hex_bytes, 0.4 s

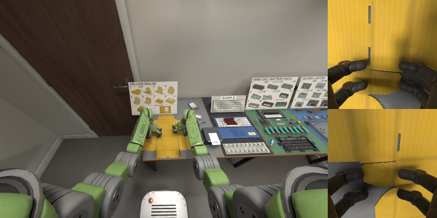R 130 806 460, -14 98 11, -99 -13 -4, 52, tips 18 -36 131, 18 32 131, -18 32 130, -18 -32 130. L -81 806 420, 14 99 -9, -99 13 -4, 48, tips 18 32 131, 18 -32 131, -18 -32 131, -18 36 131. Base. Camera 811, 0 75 66, 100 0 0

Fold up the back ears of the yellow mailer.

80F9C3842800800800B7080082D8078008008008008008008008008008109C97BE8008008009E18008008008008008008008008008007DC807800800800
